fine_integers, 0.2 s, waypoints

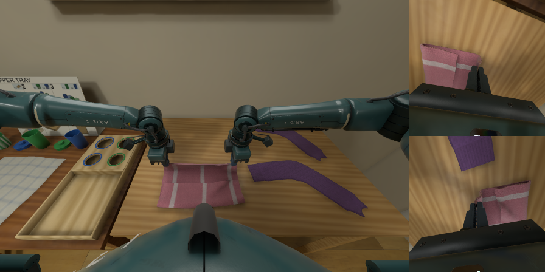R 429 -113 166, 5 1 -100, -100 -6 -6, 4. L 421 145 170, 6 1 -100, 100 5 6, 3. Base. Head 0 43. Camera 112 0 596, 73 0 -68, 0 -100 0
42886,-11316,16559,-22579,21187,-511,389,42084,14499,17025,21380,22460,738,335,0,0,0,-11,7513

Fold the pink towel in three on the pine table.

39810,-11530,17885,-22295,20947,-1086,265,39211,14302,18312,21097,22166,1279,510,7,1,0,-7,7497
